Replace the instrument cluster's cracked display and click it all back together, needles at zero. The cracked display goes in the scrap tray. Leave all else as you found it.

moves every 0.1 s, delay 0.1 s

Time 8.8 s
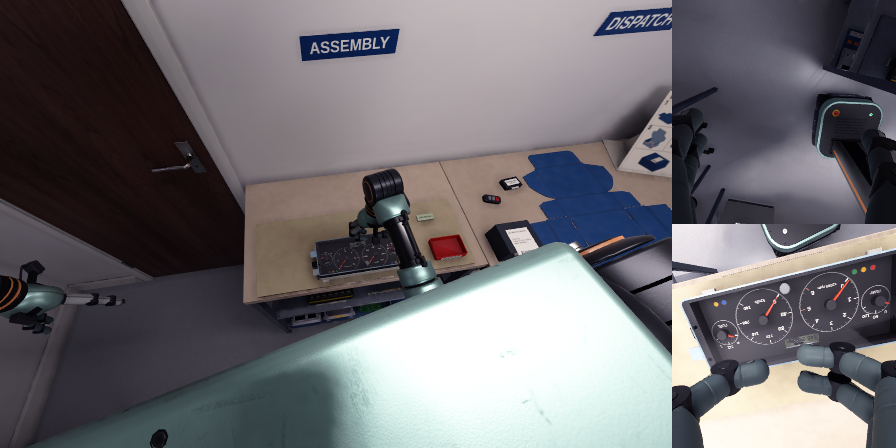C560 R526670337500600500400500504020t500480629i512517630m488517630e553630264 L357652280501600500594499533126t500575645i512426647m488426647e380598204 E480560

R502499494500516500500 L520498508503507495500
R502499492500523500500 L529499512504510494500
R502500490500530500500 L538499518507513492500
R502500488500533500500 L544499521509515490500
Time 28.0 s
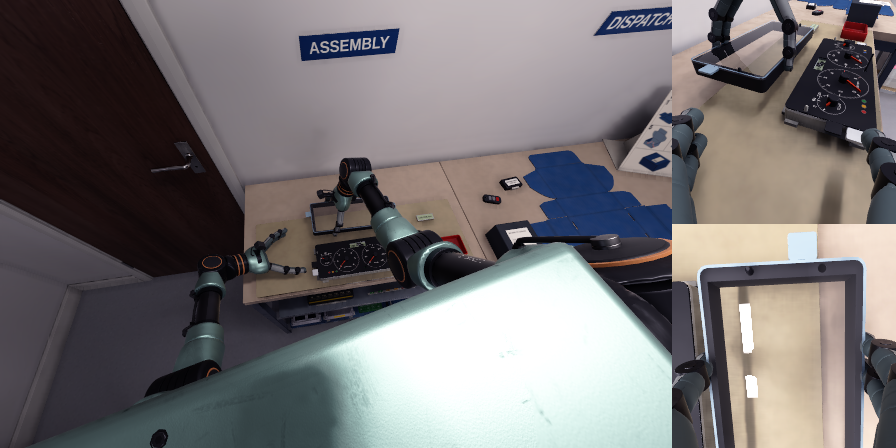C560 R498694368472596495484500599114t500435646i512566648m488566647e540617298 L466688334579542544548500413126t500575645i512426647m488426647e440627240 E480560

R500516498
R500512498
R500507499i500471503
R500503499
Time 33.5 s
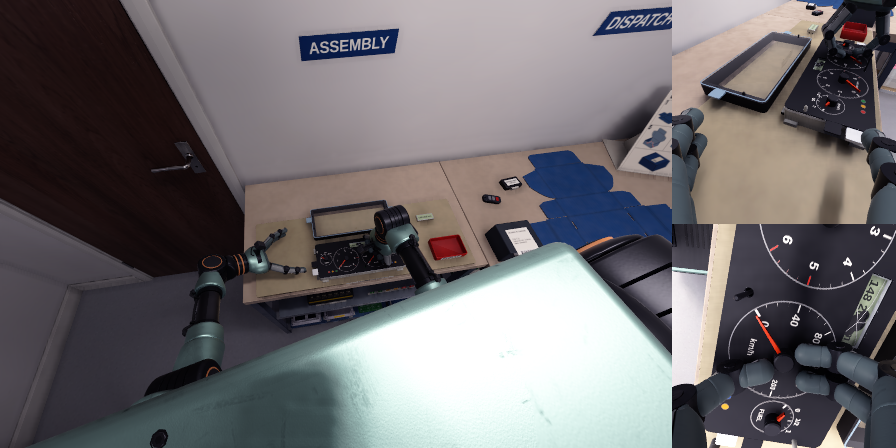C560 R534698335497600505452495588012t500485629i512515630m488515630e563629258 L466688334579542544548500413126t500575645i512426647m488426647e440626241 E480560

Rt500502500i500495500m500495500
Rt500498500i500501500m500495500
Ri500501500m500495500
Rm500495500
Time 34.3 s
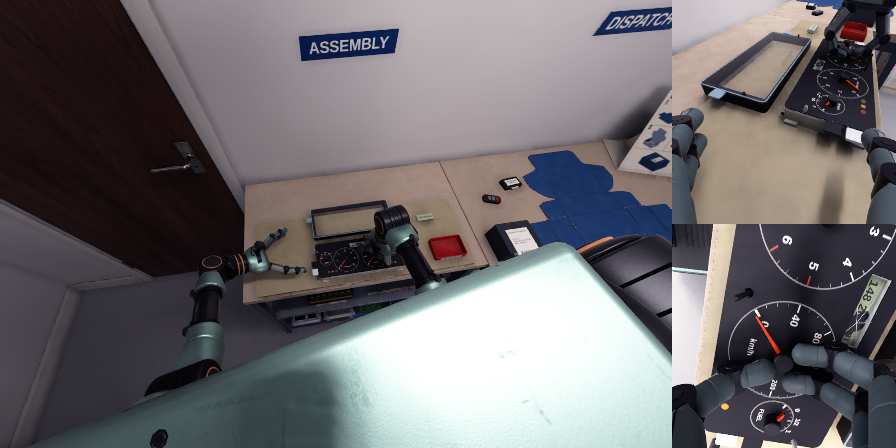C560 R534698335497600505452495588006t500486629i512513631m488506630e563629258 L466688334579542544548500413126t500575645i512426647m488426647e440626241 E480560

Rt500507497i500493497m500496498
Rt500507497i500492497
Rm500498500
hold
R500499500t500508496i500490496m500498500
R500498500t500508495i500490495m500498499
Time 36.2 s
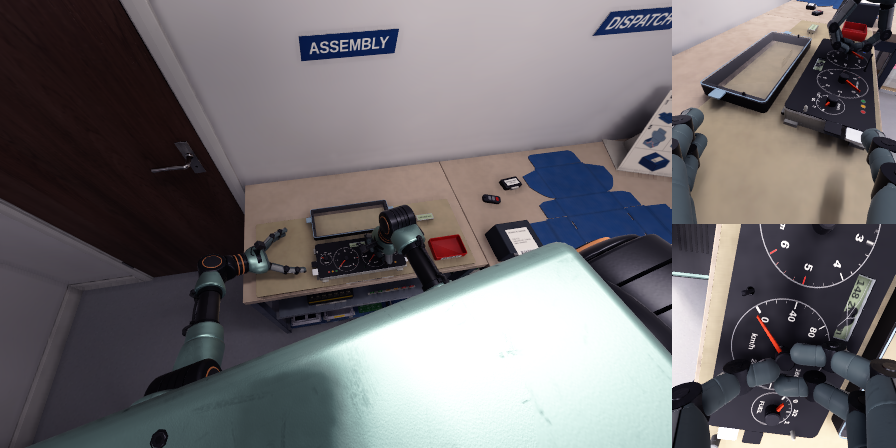C560 R535694336493599508453490588001t500488630i512513632m488500628e567629257 L466688334579542544548500413126t500575645i512426647m488426647e440626241 E480560

R534492506499508499500m500502501
R549495509498512499500t500504498i500493497
R560499511498514499500m500502501
R562502511499514499500i500494497
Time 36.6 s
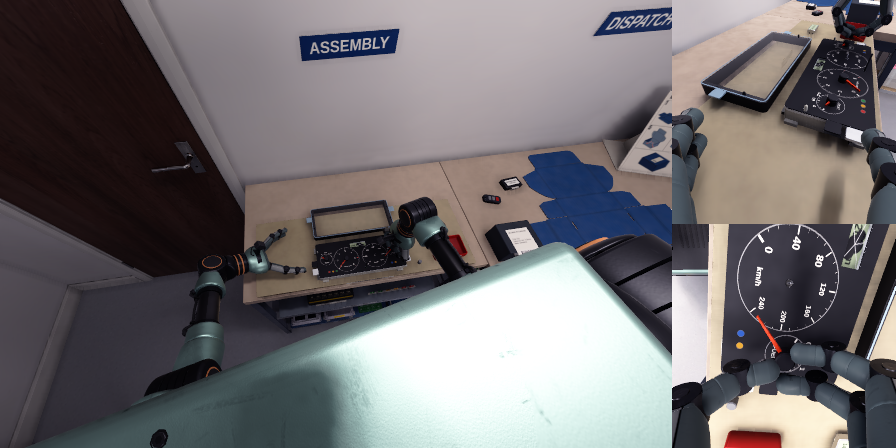C560 R555692339496600506467493594002t500488630i512513632m488502629e586623262 L466688334579542544548500413126t500575645i512426647m488426647e440626241 E480560

R558505510499514498500t500504498
R545509508499511498500t500503498
R531513505500508499500
R516515502500504499500
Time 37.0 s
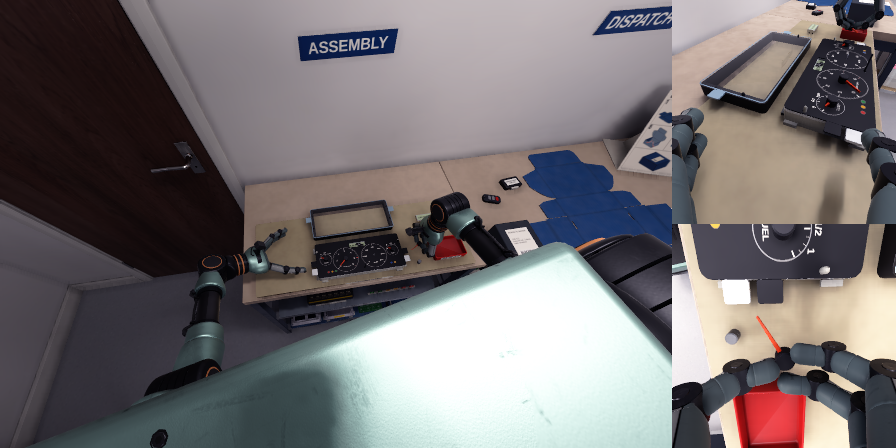C560 R575696343498600505484495599002t500488630i512513632m488502629e598616267 L465688334579542544548500413126t500575645i512426647m488426647e439626241 E480560

R504515500
R499515499
R499513499
R499510498
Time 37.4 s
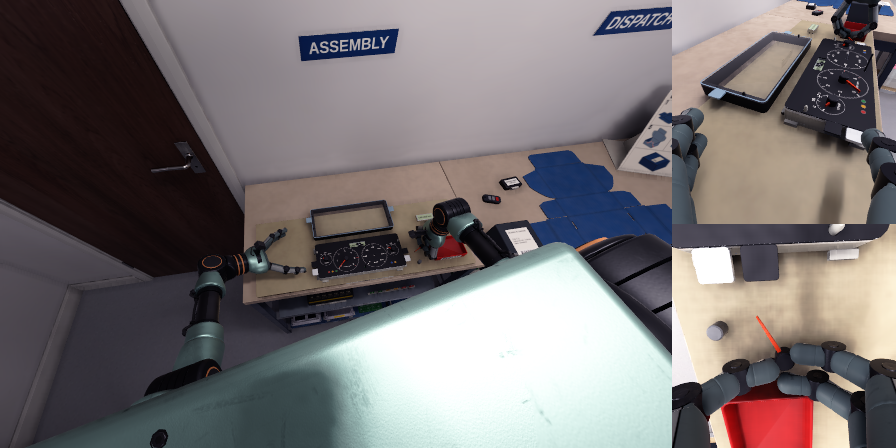C560 R576703343499600505484495599003t500488630i512513632m488502629e595618267 L466688334579542544548500413126t500575645i512426647m488426647e440626241 E480560

R499506499
R499502499
hold
hold
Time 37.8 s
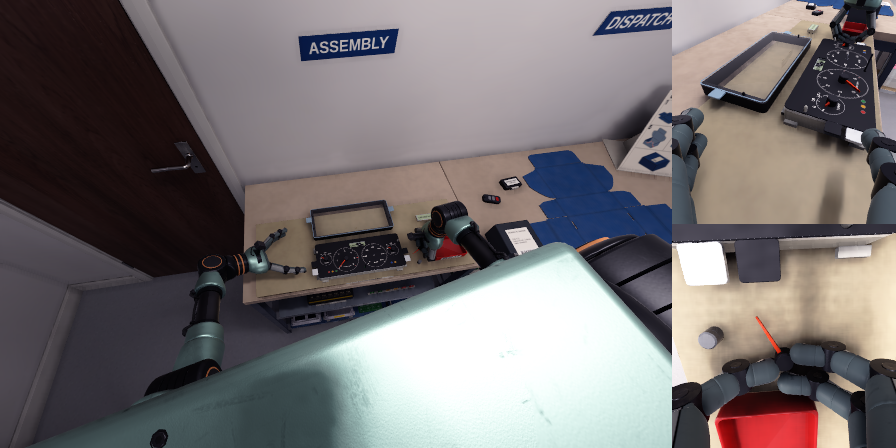C560 R576705343499600505484495599003t500488630i512513632m488502629e594619268 L466688334579542544548500413126t500575645i512426647m488426647e440626241 E480560

R500500499t500503498i500496498
Rt500501499i500499499
Rt500499500i500501500m500501500
R500498499t500498500i500502500m500503500
R500495499t500496500i500503500m500504500
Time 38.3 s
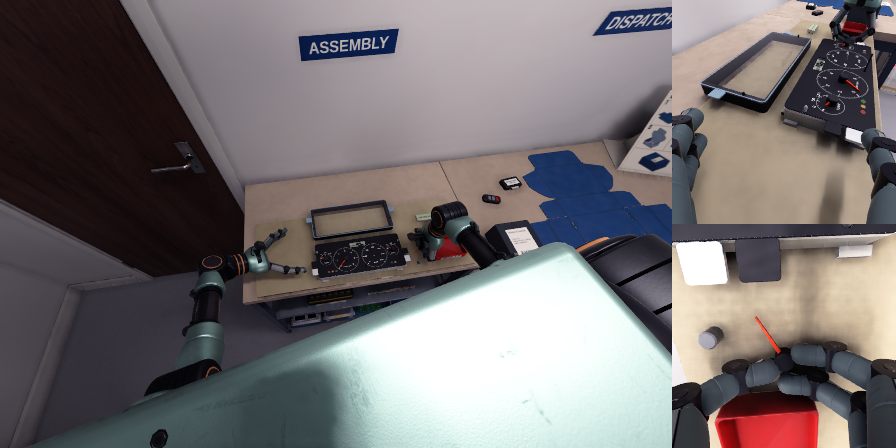C560 R576705343499600505484495599004t500487630i512514632m488503629e594619268 L466688334579542544548500413126t500575645i512426647m488426647e440626241 E480560

R500492499t500495500i500504500m500505500
R499489499t500493500i500507499m500514501
R499486499t500496500i500504499
R500484498i500501499
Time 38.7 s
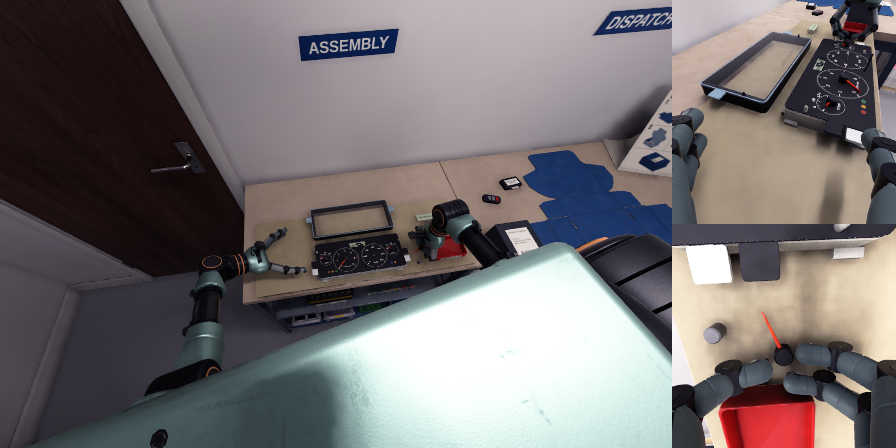C560 R576701343499600505484495599018t500481630i512519631m488512630e596618267 L466688334579542544548500413126t500575645i512426647m488426647e440626241 E480560

R498483498500501500500
R488481497500507500500
R475480495500514500500
R458486491500522500500
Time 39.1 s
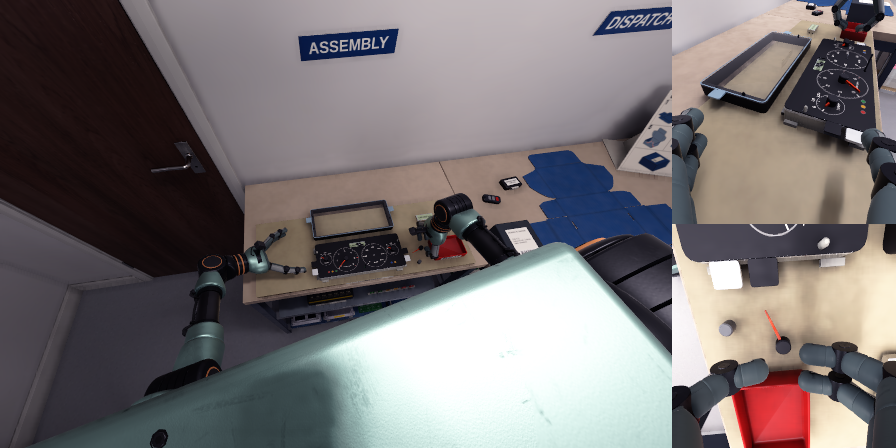C560 R574695343499600505488495599022t500480630i512519631m488518630e598616267 L465688334579542544548500413126t500575645i512426647m488426647e439626241 E480560

R448495489500527500500
R452500491500525500500
R464503493500519500500
R480503495500511500500
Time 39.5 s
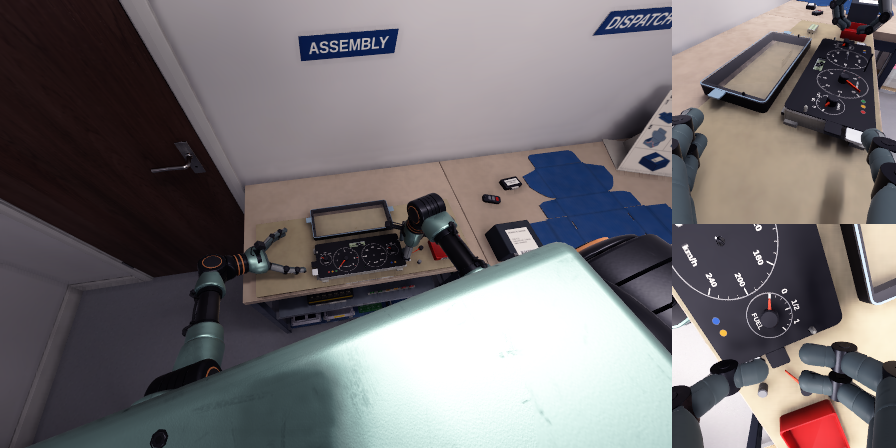C560 R553692339501600505527495596022t500480630i512519631m488518630e579626262 L466688334579542544548500413126t500575645i512426647m488426647e440626241 E480560

R494501497
hold
hold
hold
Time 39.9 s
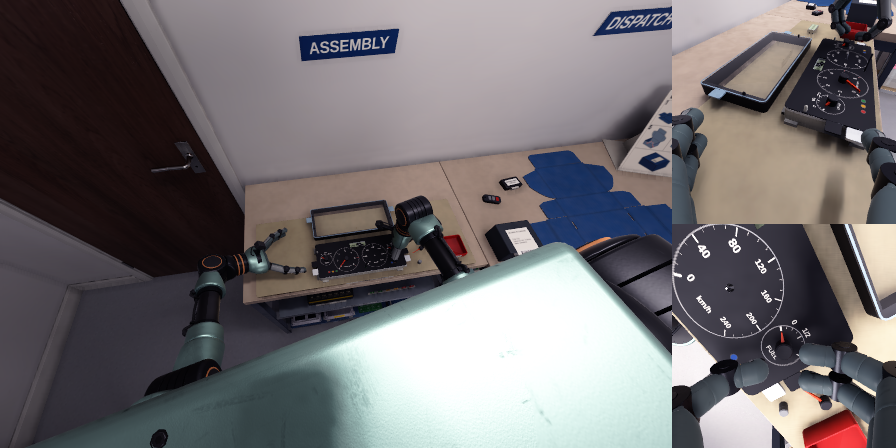C560 R550693339502600505533495594022t500480630i512519631m488518630e577627262 L466688334579542544548500413126t500575645i512426647m488426647e440626241 E480560

hold
R500504499
R501509499
R500511499
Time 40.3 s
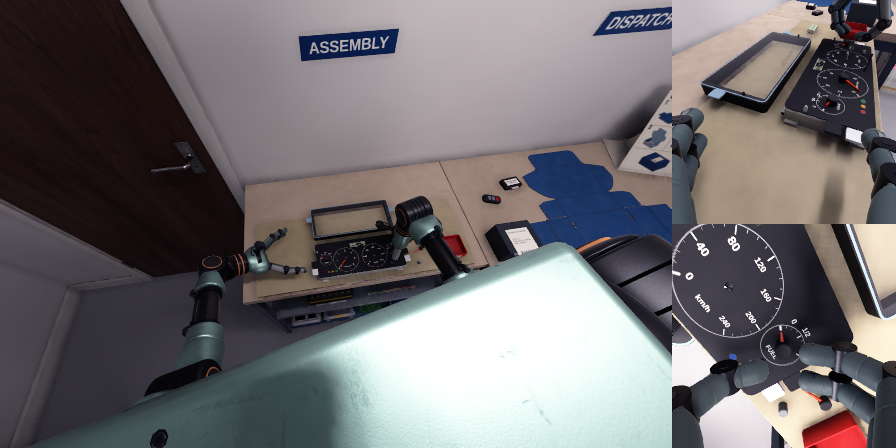C560 R550695339502600505533495594022t500480630i512519631m488518630e577627262 L466688334579542544548500413126t500575645i512426647m488426647e440626241 E480560

R500509499
R500505499
R500501499
hold
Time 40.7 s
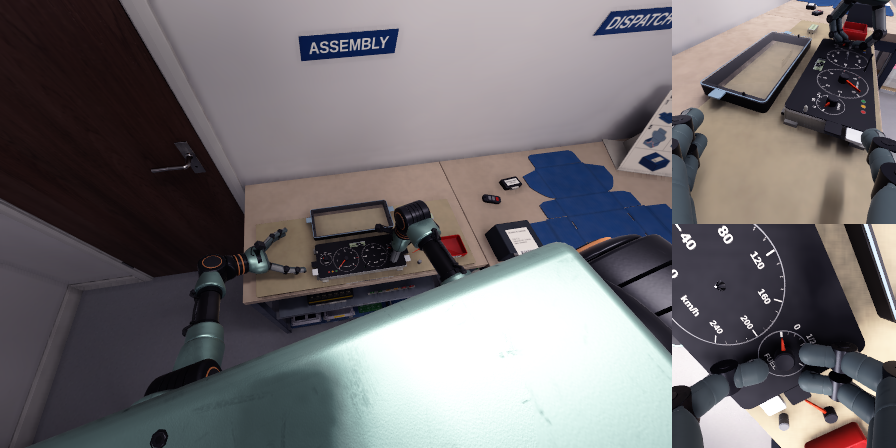C560 R550698339502600505533495594022t500480630i512519631m488518630e575627262 L466688334579542544548500413126t500575645i512426647m488426647e440626241 E480560

hold
Rt500506500i500495500m500495501
hold
Ri500495500m500495500
Rt500503500i500495500m500494500
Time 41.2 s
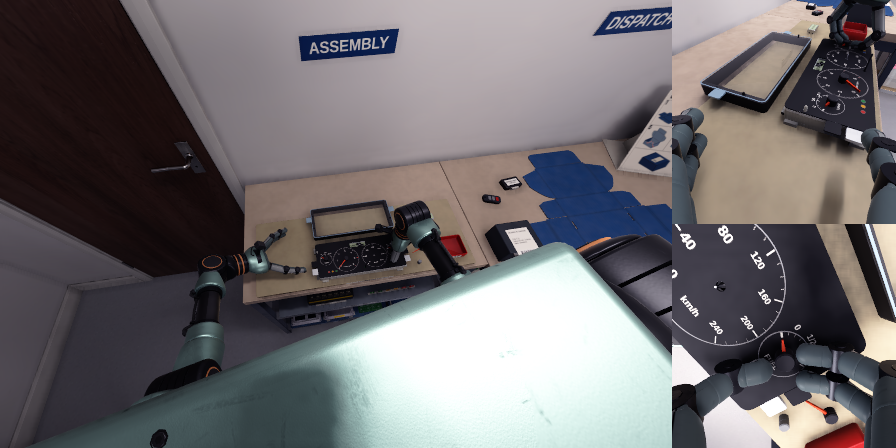C560 R550698339502600505533495594013t500485630i512515631m488515631e575627262 L466688334579542544548500413126t500575645i512426647m488426647e440626241 E480560

Rt500503500i500497500m500494500
Rt500503500i500500499m500495500
Rt500499499m500494499
Rt500500499i500497499m500499499
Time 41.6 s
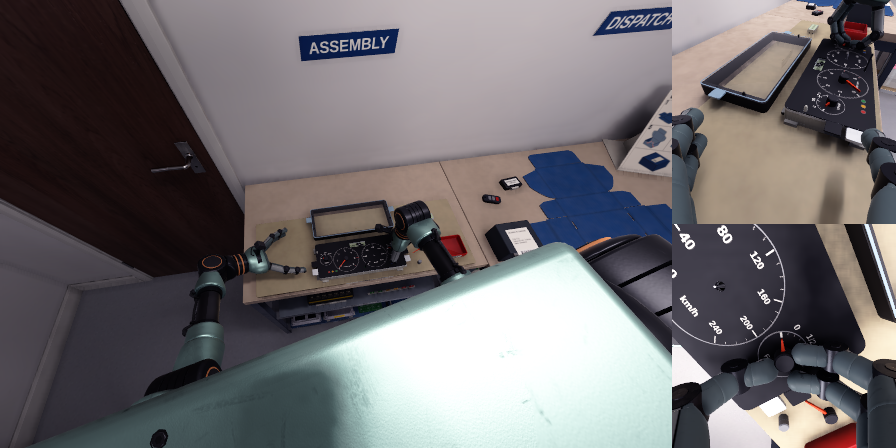C560 R550698339502600505533495594007t500487630i512514631m488509631e576627262 L466688334579542544548500413126t500575645i512426647m488426647e440626241 E480560

Rt500503497i500494498m500497498
Rt500508496i500492497m500496497
Rt500507496
R500498499t500507496i500492496m500496498
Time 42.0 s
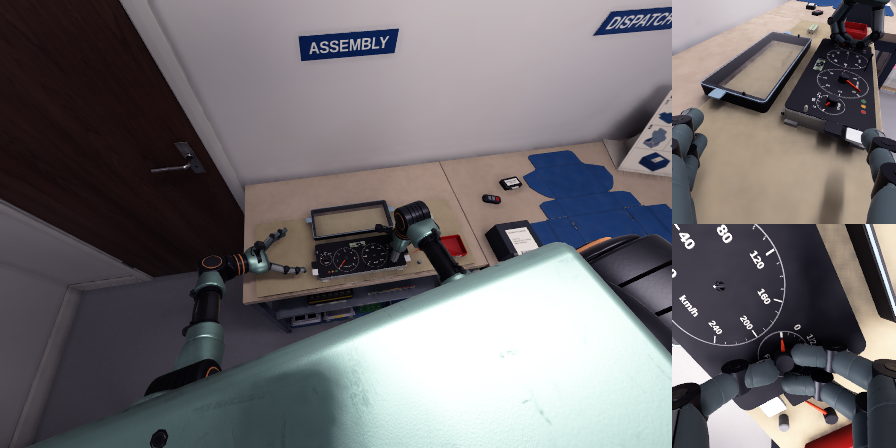C560 R550698338502600505533495594003t500488629i512513631m488504628e576627261 L466688334579542544548500413126t500575645i512426647m488426647e440626241 E480560

Rt500507496i500491496
R502497500
R502496500501500500500t500508496i500490496m500499500
R503495500502500500500t500509495i500490495m500498499
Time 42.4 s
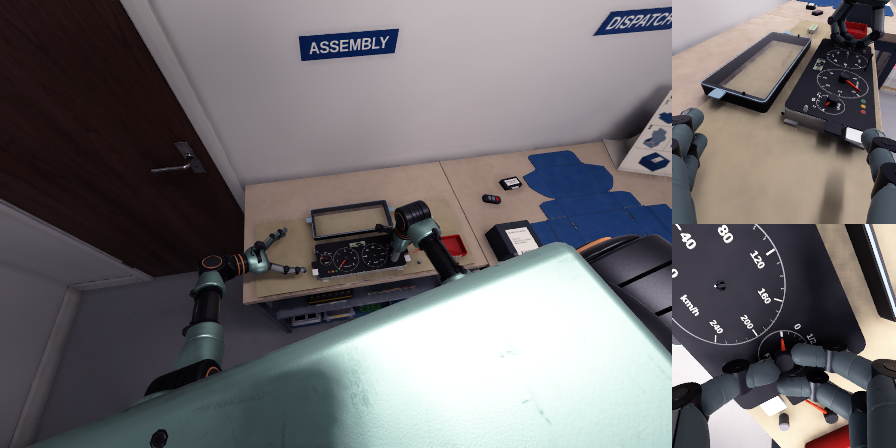C560 R551698339501600505533495594002t500488629i512513631m488502627e576627262 L466688334579542544548500413126t500575645i512426647m488426647e440626241 E480560

R503495499503500500500
R502496499504500501500t500510494i500490495
R502497500504500501500m500499500
hold
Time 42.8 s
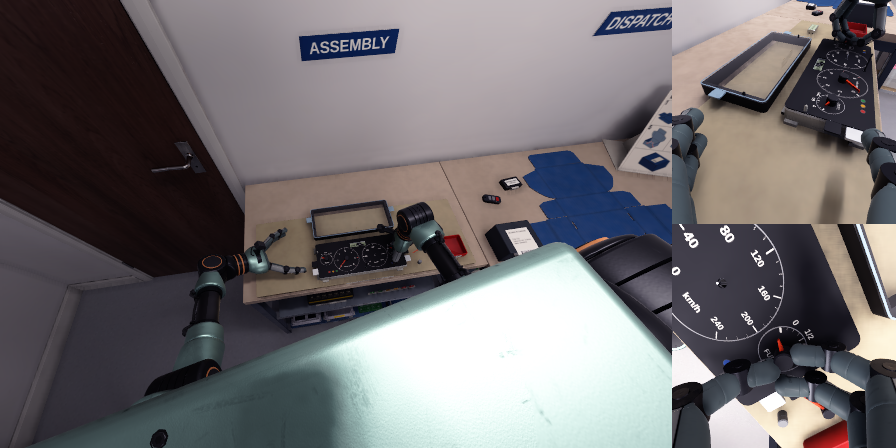C560 R551697339500600509533491594000t500489630i512512631m488500627e578626259 L466688334579542544548500413126t500575645i512426647m488426647e440626241 E480560

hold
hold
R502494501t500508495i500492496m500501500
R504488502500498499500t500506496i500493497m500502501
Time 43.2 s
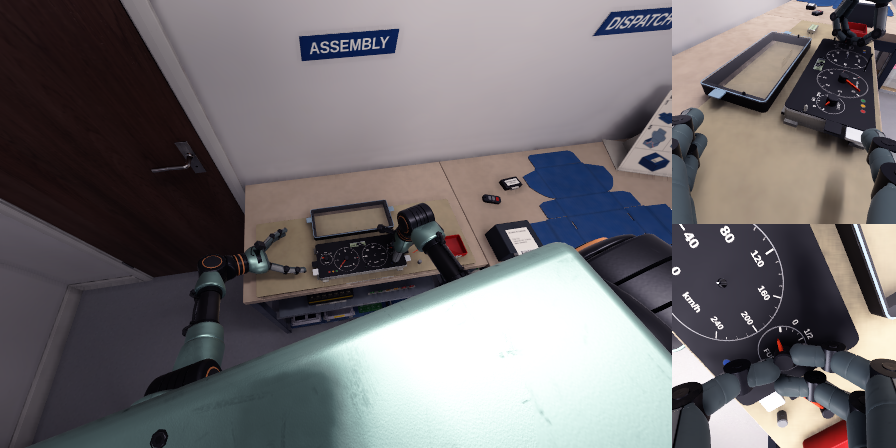C560 R551696339501599510533490594000t500489630i512512631m488500627e579626259 L466688334579542544548500413126t500575645i512426647m488426647e440626241 E480560

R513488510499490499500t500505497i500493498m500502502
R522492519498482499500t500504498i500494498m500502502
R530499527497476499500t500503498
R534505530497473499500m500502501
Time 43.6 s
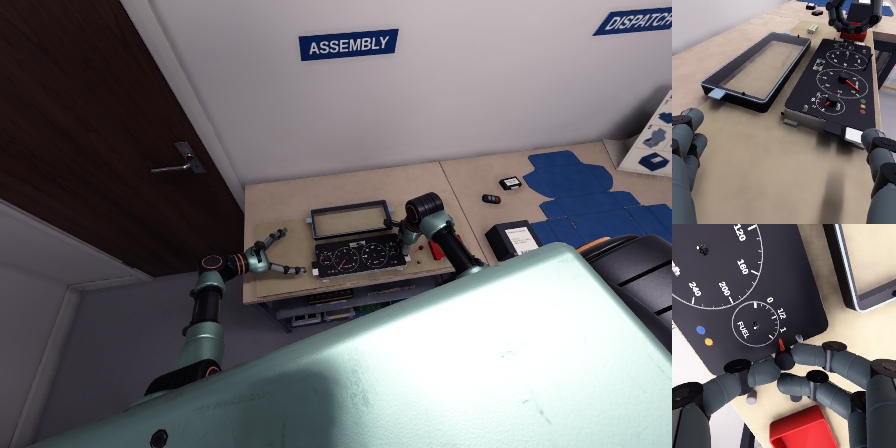C560 R560693347500600507509493599002t500489630i512513632m488502629e586623268 L466688334579542544548500413126t500575645i512426647m488426647e440626241 E480560

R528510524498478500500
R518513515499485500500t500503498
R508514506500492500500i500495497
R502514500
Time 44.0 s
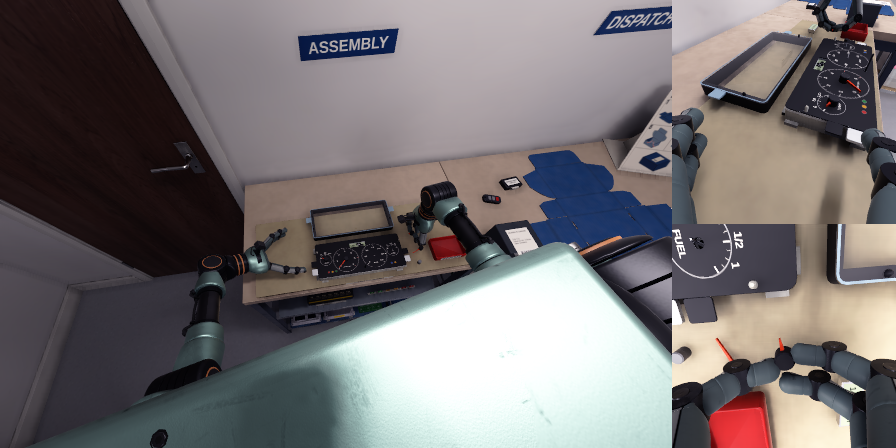C560 R569699354499600505485495599003t500488630i512513632m488504629e587621276 L465688334579542544548500413126t500575645i512426647m488426647e440626240 E480560

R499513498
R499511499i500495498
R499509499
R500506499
